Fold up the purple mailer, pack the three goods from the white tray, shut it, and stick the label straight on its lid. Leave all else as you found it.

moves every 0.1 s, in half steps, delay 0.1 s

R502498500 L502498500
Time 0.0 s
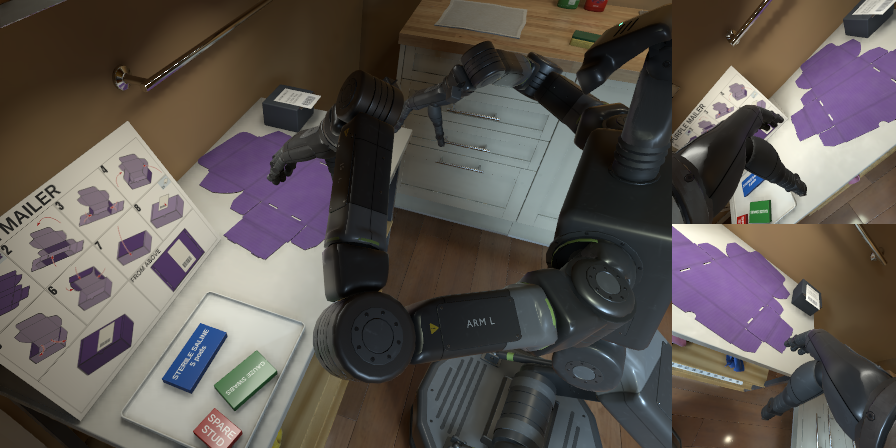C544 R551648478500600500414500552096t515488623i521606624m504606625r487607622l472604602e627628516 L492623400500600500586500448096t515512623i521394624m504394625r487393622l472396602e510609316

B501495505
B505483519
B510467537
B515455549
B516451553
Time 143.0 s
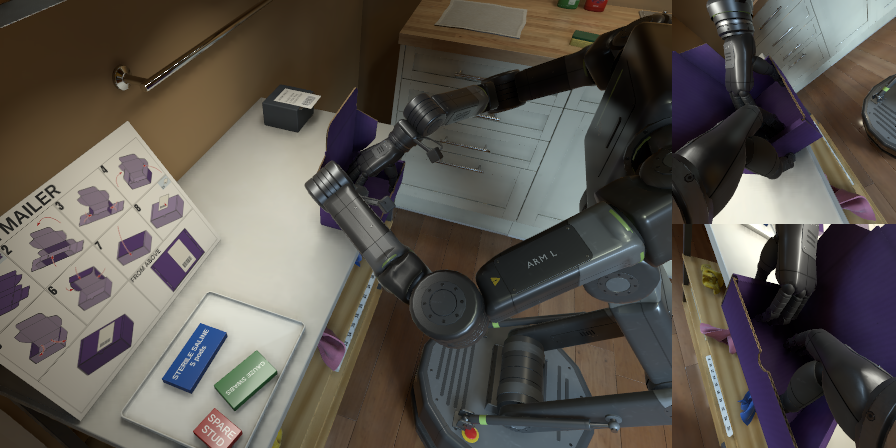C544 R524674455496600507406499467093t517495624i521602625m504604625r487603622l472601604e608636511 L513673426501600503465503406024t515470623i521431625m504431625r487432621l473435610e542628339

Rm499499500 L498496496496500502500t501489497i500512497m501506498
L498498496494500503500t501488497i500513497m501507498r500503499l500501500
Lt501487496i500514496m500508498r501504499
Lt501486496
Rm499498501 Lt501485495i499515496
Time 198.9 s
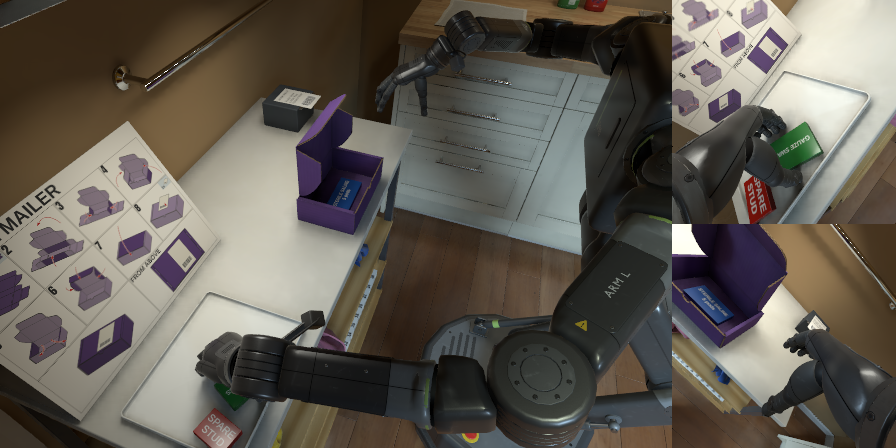C544 R543643500495600500401495509096t515491624i521602625m504603626r487603621l473601604e637612537 L464673336500600500573500431072t515497624i521410625m504410625r487409621l472407608e553606301

hold
hold
Lm500499500
L504498500
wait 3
Lt500498500i500503500m500503500r500503500l500507501
Lt500495500i500506500m500505500r500505500l500509501
Lm500505500r500505500l500508501
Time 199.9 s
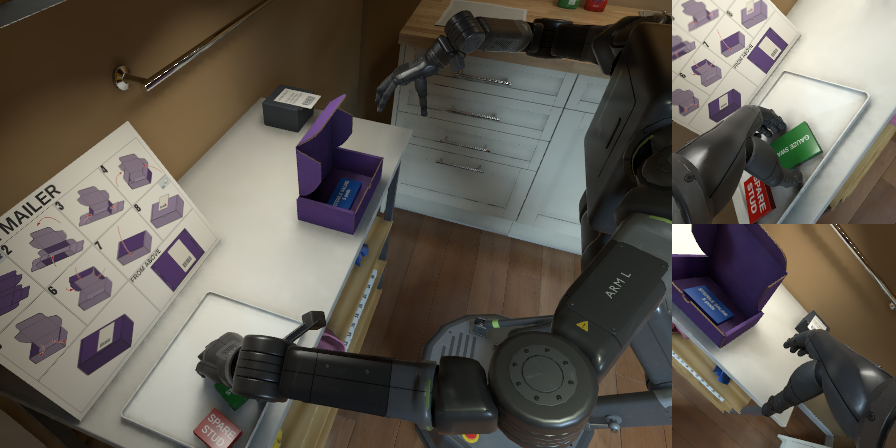C544 R543643500495600500401495509096t515491624i521602625m504603626r487603621l473601604e637612537 L465673336500600500573500431068t515495624i521413625m504411625r487412621l472414609e553606300

Lt500496500i500506500m500505500r500505500l500506500
Lt500496500i500505500m500505500r500505500l500506500
Lt500496500i500505500m500505500r500505500l500505500
Lt500496500i500505500m500505500r500505500l500506500
Lt500496500i500505500m500505500r500505500l500506500
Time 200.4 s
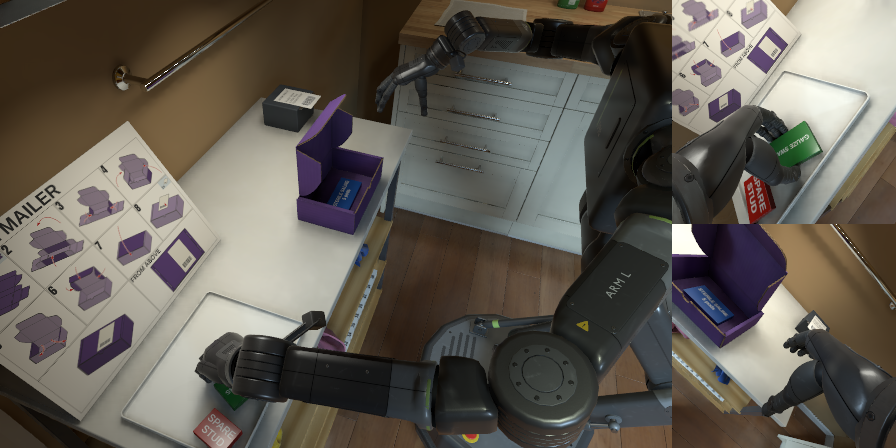C544 R543643500495600500401495509096t515491624i521602625m504603626r487603621l473601604e637612537 L465673336500600500573500431055t515490624i521421625m504419625r487420621l472423609e553606300

Lt500495500i500505500m500505500r500505500l500506500
Lt501500500i500499500m500505500r500505500l500506500
Lm500505500r500499500l500505500
Lt500496500i500502500m500499500r501500500l500497500
Lt499489500i500505500m500499500r500501500
